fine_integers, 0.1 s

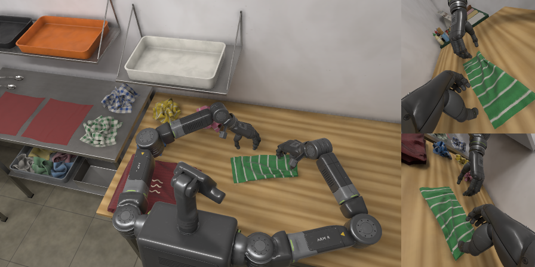R 529 -264 84, -1 8 -100, 65 76 5, 53, tips 15 13 124, 21 80 125, 4 81 125, -13 81 122, -28 83 109. L 577 -89 74, -8 -5 -100, -19 98 -3, 54, tips 15 -12 125, 21 -81 125, 4 -81 125, -13 -82 122, -28 -84 110. Base. Camera -302 -254 1293, 58 24 -78, 27 -96 -10
52871,-26412,8447,-10662,-29110,-1018,5256,1520,1304,12424,2111,8033,12534,413,8088,12493,-1272,8084,12163,-2776,8316,10940,57749,-8932,7382,2889,-30459,598,5356,1485,-1235,12454,2124,-8090,12526,374,-8093,12544,-1266,-8154,12169,-2770,-8424,10959,0,0,0

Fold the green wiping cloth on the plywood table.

51981,-26466,8464,-13142,-27994,-1111,5539,1527,1173,12423,2111,8172,12534,416,8106,12493,-1271,8204,12164,-2776,8464,10940,58276,-9620,7422,2616,-30393,587,5551,1488,-1174,12453,2120,-8114,12527,374,-8220,12545,-1264,-8203,12170,-2759,-8411,10961,4,-4,-2
